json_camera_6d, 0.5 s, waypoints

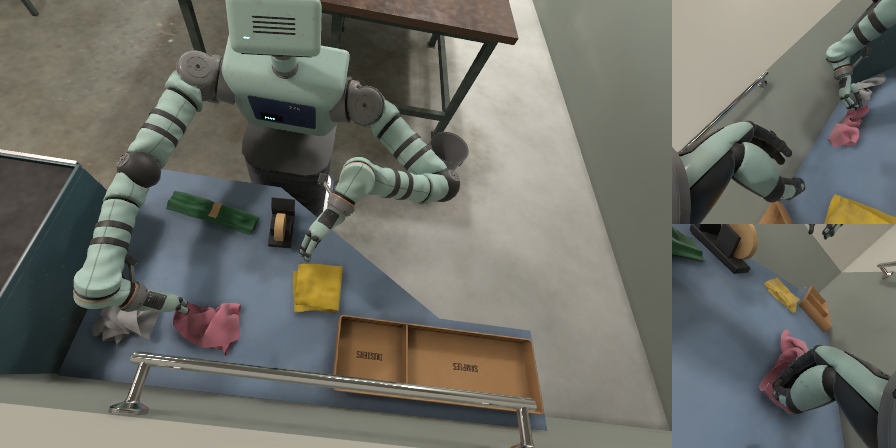R -410 215 787, -9 43 90, 98 22 -1, 0, tips 13 39 101, 17 46 104, 4 47 104. L -61 60 716, -33 71 63, 42 -48 77, 29, tips 12 -18 104, 18 -60 105, 3 -60 105. Base. Camera 875, 11 -43 -90
{"right": {"position": [-0.410, 0.215, 0.787], "rotation": [0.202, -0.873, 0.443, 0.975, 0.221, -0.009], "gripper": 0.000, "thumb": [0.013, 0.039, 0.101], "index": [0.017, 0.046, 0.104], "middle": [0.004, 0.047, 0.104]}, "left": {"position": [-0.061, 0.060, 0.716], "rotation": [-0.844, -0.518, 0.140, 0.424, -0.485, 0.765], "gripper": 0.029, "thumb": [0.012, -0.018, 0.104], "index": [0.018, -0.060, 0.105], "middle": [0.003, -0.060, 0.105]}, "base": [0.000, 0.000, 0.000]}

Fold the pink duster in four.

{"right": {"position": [-0.399, 0.205, 0.770], "rotation": [0.296, -0.847, 0.442, 0.952, 0.301, -0.062], "gripper": 0.000, "thumb": [0.014, 0.044, 0.100], "index": [0.018, 0.042, 0.103], "middle": [0.004, 0.045, 0.103]}, "left": {"position": [-0.061, 0.060, 0.716], "rotation": [-0.844, -0.518, 0.140, 0.424, -0.485, 0.765], "gripper": 0.029, "thumb": [0.012, -0.018, 0.104], "index": [0.018, -0.061, 0.105], "middle": [0.003, -0.060, 0.105]}, "base": [0.000, 0.000, 0.000]}
